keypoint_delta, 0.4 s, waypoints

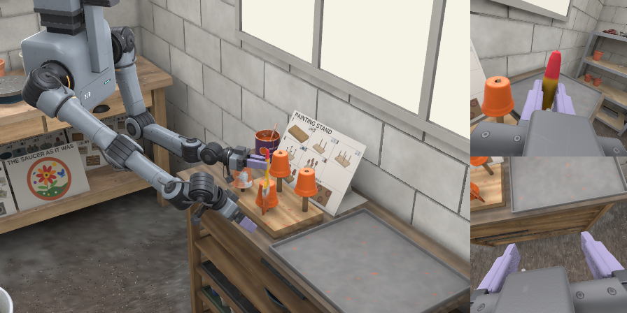R 9 1123 1650, 54 76 35, 55 0 -84, 94. L 96 1160 2056, 93 1 -36, -36 -1 -93, 20. Base. Camera 2300, 0 48 88, 100 1 0

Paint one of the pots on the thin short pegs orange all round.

R500500501501500499501500500 L505516498506500519492500481 B500500500
